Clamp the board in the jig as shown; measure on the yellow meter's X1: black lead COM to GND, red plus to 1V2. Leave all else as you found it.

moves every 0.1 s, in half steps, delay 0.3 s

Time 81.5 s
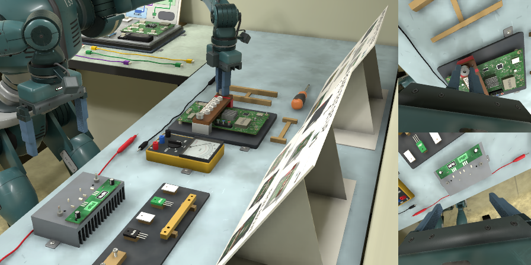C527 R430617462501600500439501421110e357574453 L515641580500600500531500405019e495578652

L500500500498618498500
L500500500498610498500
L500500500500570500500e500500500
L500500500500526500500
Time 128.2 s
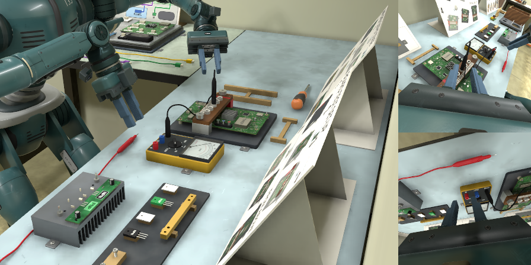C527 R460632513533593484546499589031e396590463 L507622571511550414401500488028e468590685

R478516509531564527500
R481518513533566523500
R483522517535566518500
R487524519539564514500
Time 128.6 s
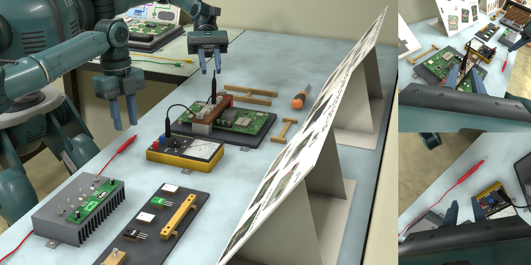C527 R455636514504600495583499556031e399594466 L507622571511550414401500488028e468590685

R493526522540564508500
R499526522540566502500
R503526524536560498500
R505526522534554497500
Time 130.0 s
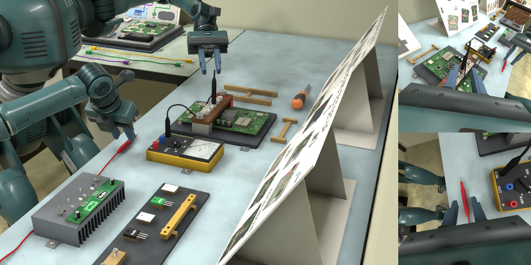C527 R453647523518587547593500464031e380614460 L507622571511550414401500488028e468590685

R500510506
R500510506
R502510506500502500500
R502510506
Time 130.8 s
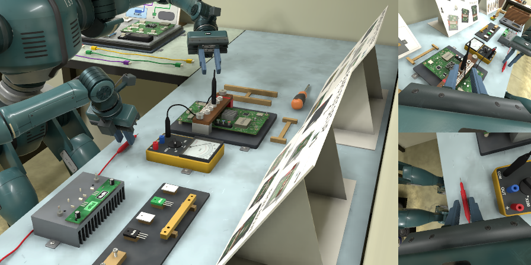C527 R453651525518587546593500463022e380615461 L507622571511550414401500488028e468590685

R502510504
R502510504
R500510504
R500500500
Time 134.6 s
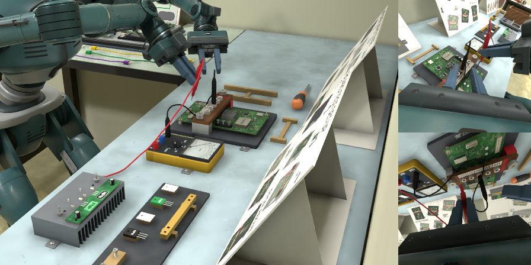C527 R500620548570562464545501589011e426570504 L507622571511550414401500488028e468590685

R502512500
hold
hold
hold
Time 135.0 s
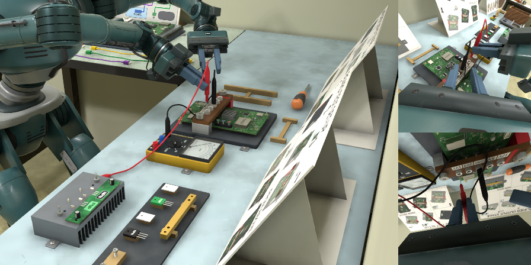C527 R504623547580549466539500592011e427572503 L507622571511550414401500488028e468590685

hold
hold
hold
hold
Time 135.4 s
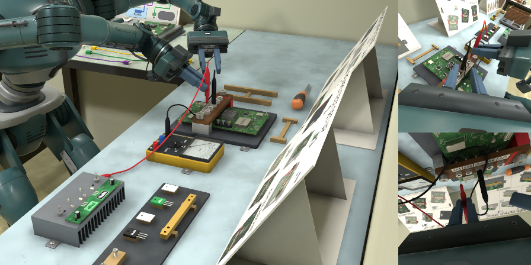C527 R504623547580550466538500592011e427572503 L507622571511550414401500488028e468590685

hold
hold
hold
R500502498
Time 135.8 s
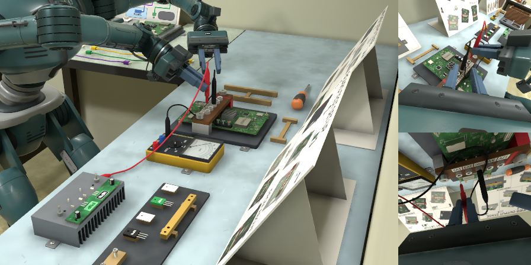C527 R504623547580550466539500592011e427572503 L507622571511550414401500488028e468590685

R502504498
R502508498
R502510498
R500512500
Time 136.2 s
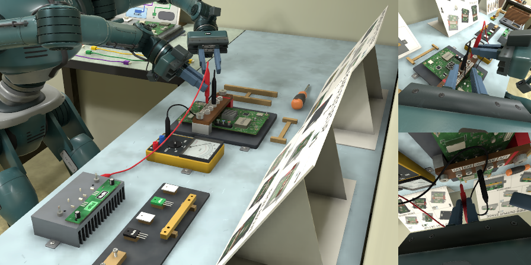C527 R504623547580550466539500592011e427573503 L507622571511550414401500488028e468590685

R500512500
R500510500
R500510500
R500510500
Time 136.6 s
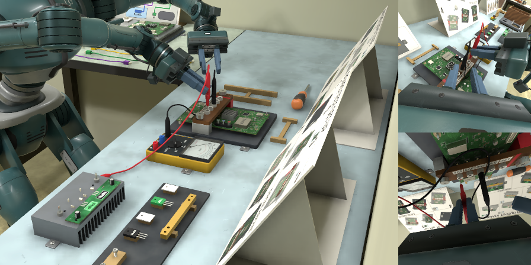C527 R504626547580550467538500592011e427574503 L507622571511550414401500488028e468590685

R500510500
R500512500
R500512500
R500510500
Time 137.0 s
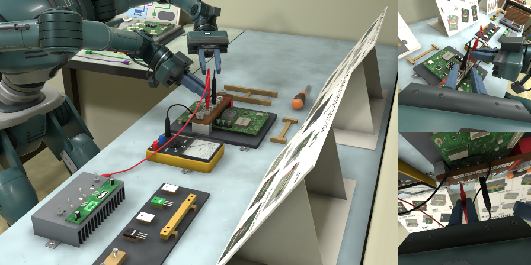C527 R504628547580550466539500592011e427575503 L507622571511550414401500488028e468590685

R500510500
R500512500
R500510498
R500510498
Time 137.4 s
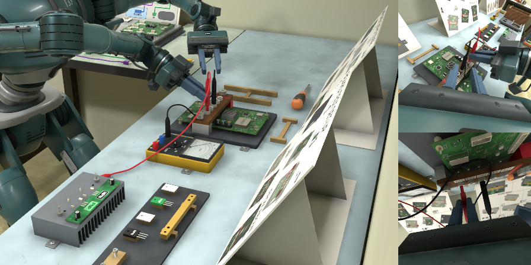C527 R504630547580550467538500592011e428577503 L507622571511550414401500488028e468590685

R500512498
R500512500
R500510500
R500514500
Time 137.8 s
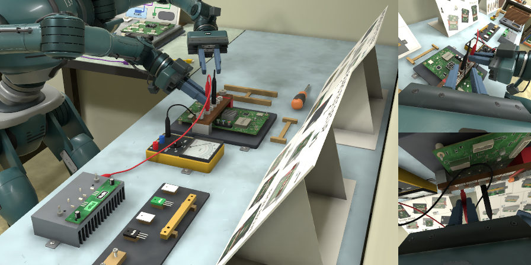C527 R504633547580550467538500592011e428578504 L507622571511550414401500488028e468590686

R500518498
R500522498
hold
R502502500500500500500
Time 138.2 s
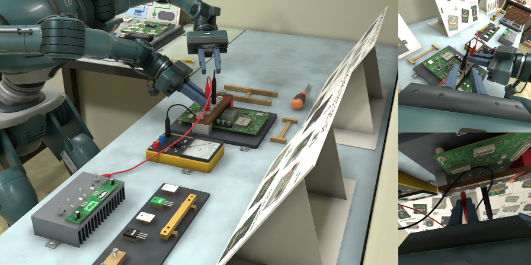C527 R504633547581548466539500592011e428579504 L507622571511550414401500488028e468590685

R502502498500500504500
hold
hold
hold
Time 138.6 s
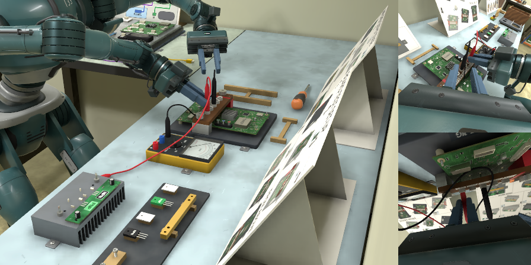C527 R504634547581548466539500592011e428579504 L507622571511550414401500488028e468590685

hold
R502502498500500502517
hold
R500502500502500502500
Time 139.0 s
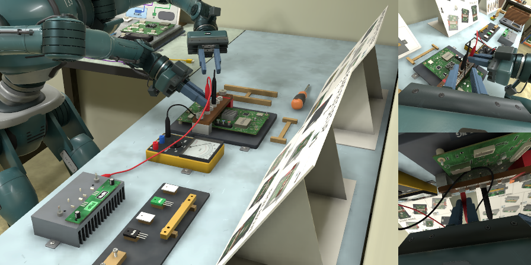C527 R504634547581549466538500592011e428579504 L507622571511550414401500488028e468590685

hold
hold
hold
hold
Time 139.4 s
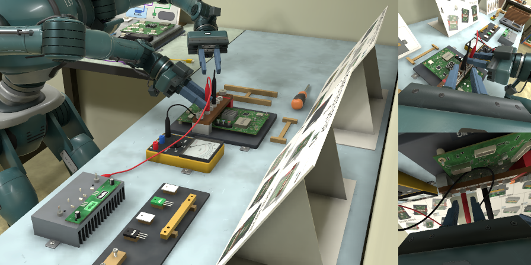C527 R504634547580550467539500592028e428579504 L507622571511550414401500488028e468590685

R488492505
R470482511
R457466516
R453452520
R463450516
R478458509
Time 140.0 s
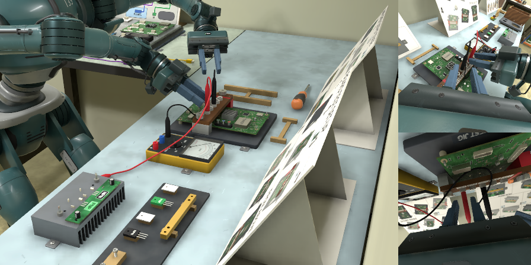C527 R500631548580550467538500592028e427577503 L507622571511550414401500488028e468590685

R492474502
hold
R500498500
hold
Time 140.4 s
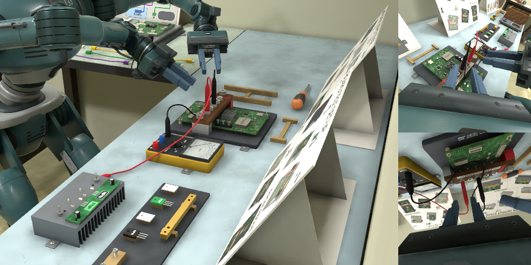C527 R493621551580550467538500592028e426572502 L507622571511550414401500488028e468590685

R500500500498500500503
R488502499502494508500
R470506495507488520500
R447510482512478536500e465488435
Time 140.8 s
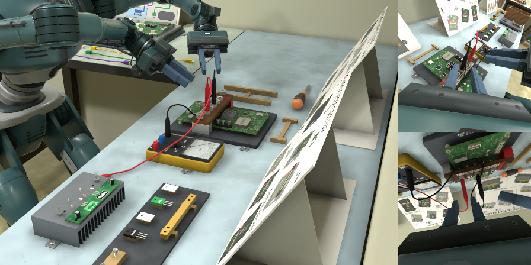C527 R493621551580550466539500592031e426572502 L507622571511550414401500488028e468590685

R426512467512470550500e444484408
R414514446513464560500
R407518428511462566500
R410520414507460568500
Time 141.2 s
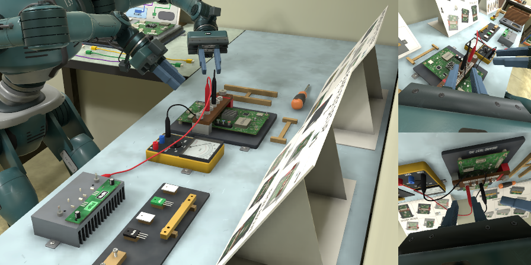C527 R482623548569570482524501597031e419569489 L507622571511550414401500488028e468590686

R416522402501460568500
R425528391495460566500
R435532385491462566500
R445540380487462565500
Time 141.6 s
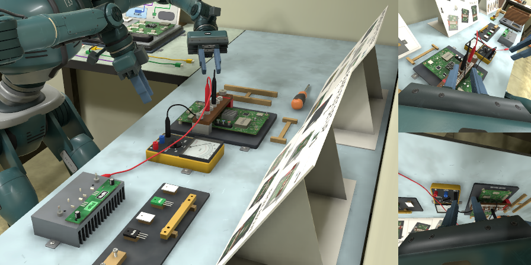C527 R463627530530595501494501600031e402571470 L507622571511550414401500488028e468590686

R455548380481462563500
R467552385479464559500
R477554397476466553500e541514526
R488548420478472541500e539498530
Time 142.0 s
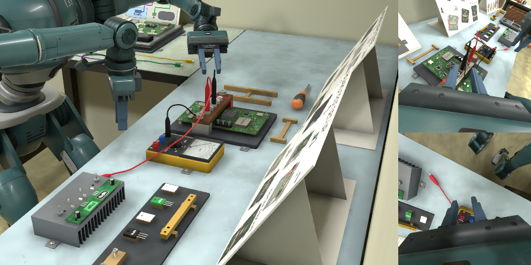C527 R451635504484599494466501594031e398575466 L507622571511550414401500488028e468590686

R496534446483482527500e533498527
R501518472489490515500e521504517
R500508490e508500508
R500502498e502498502
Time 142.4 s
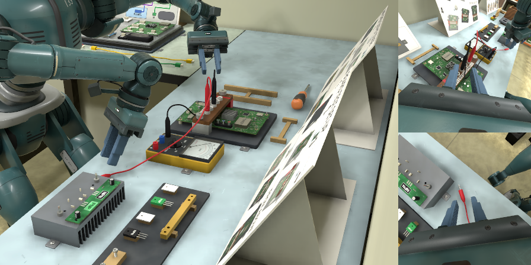C527 R448645487458587475448499585031e405577471 L507622571511550414401500488028e468590685

hold
hold
R500500500500500500491
R498502500500498500500
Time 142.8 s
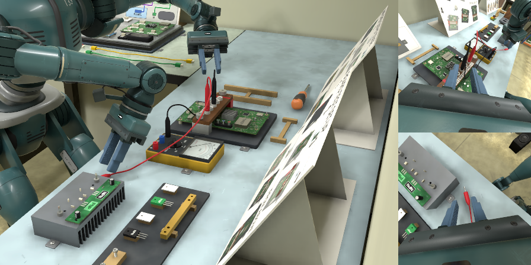C527 R448646486457586472446500584031e406577472 L507622571511550414401500488028e468590685

R494506500500494500500
R492508500500494500500
R492508498500494500500
R492510498
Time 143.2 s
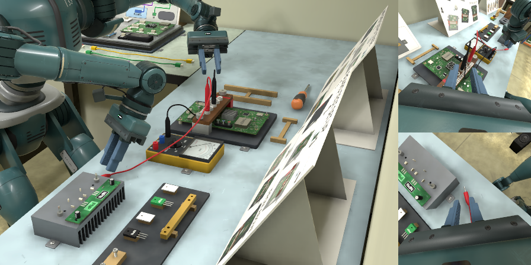C527 R447646486457586471445500583022e406577472 L507622571511550414401500488028e468590685

R494510498500496500500
R496510498
R494510498
R494510498
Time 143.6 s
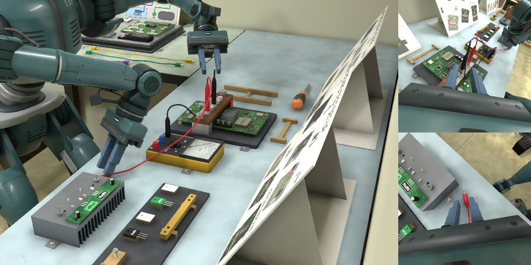C527 R446648486458586470442500581022e405577471 L507622571511550414401500488028e468590685

R496508496
R496508496
R494510496
R494510496
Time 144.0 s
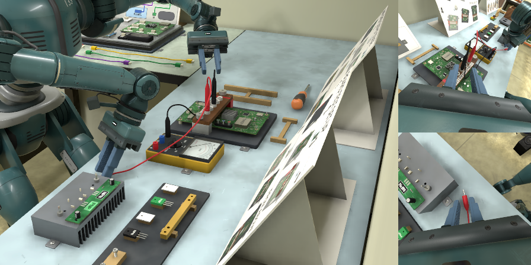C527 R445650485459586470441500581022e404578470 L507622571511550414401500488028e468590685

R496510496
R496510496
R496510496
R500500500
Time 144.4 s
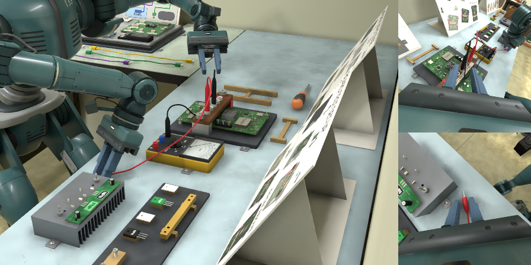C527 R443653485459586470441500581022e404579470 L507622571511550414401500488028e468590685

hold
hold
hold
hold
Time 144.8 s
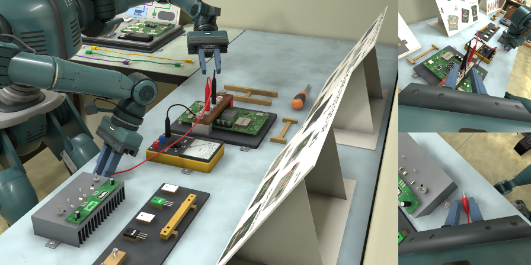C527 R443653484459586470441500581022e404579469 L507622571511550414401500488028e468590685

hold
R500500500500500500478
hold
hold
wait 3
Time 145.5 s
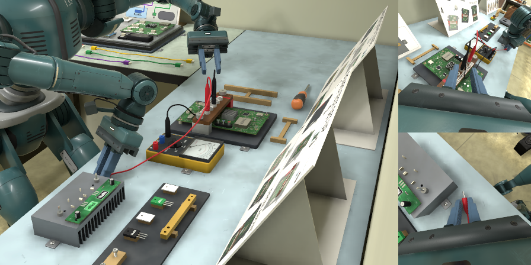C527 R443653485459586470441500581012e404579469 L507622571511550414401500488028e468590685

R500492500
R500472500
R504450502504500496500
R508436506511500485500
R517428515523500471500
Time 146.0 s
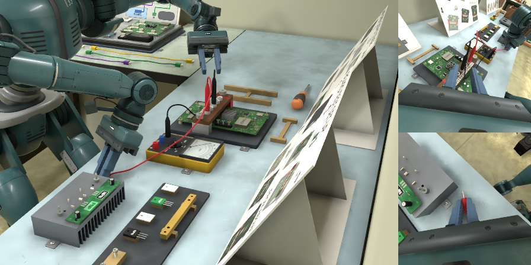C527 R443650484459586470441500581011e403578469 L507622571511550414401500488028e468590685

R529424525532500459500
R540426534538498450500
R548438540540498448500
R552454542540500446500
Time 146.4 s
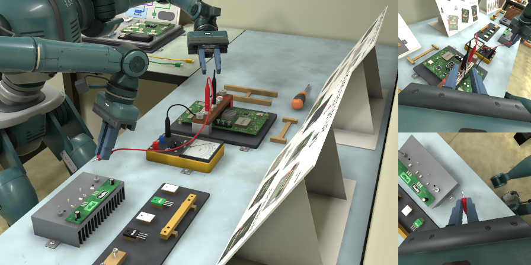C527 R447635488478596484441500581011e393571464 L507622571511550414401500488028e468590685

R554470546542500446500
R554482548542498448500e453538476
R552496546542498448500e453546478
R550510544542500446500
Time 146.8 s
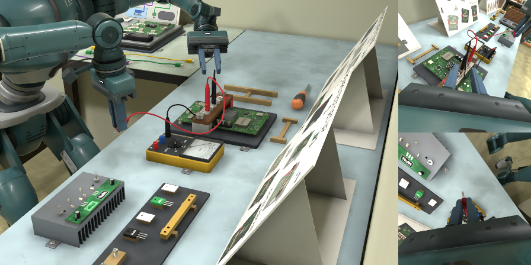C527 R458624497517598512441500580011e381574458 L507622571511550414401500488028e468590685

R546524540542500446500
R537532532540498450500
R527536525536498454500
R517536515526500465500
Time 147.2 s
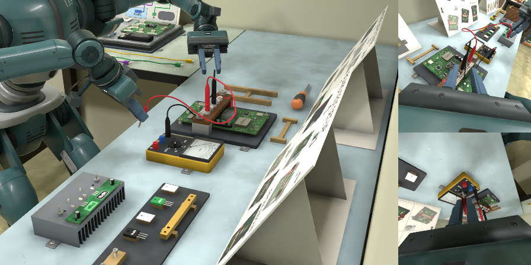C527 R469625506552576539440500580011e372586454 L507622571511550414401500488028e468590685

R506536506515500481500
R502526502
R500514502
hold
